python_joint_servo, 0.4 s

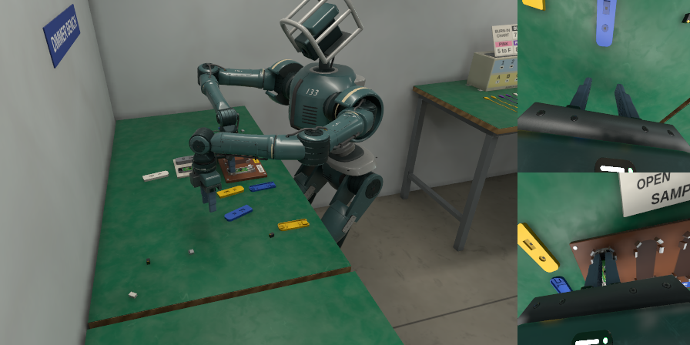R joints 98 31 -106 115 -87 76 95, 375 -84 831, -2 1 -100, -22 -97 -1, 8. L joints 94 28 -92 69 -87 91 -140, 573 173 892, 0 0 -100, 1 100 0, 43. Torso joints 301. Base. Camera 906 1101 1560, -41 -76 -50, -87 49 -2
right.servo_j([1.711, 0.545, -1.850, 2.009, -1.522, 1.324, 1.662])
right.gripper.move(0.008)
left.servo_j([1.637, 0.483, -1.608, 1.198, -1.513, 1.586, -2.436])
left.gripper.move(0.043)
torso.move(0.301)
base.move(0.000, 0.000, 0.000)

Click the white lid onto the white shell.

right.servo_j([1.711, 0.545, -1.850, 2.006, -1.521, 1.325, 1.659])
right.gripper.move(0.023)
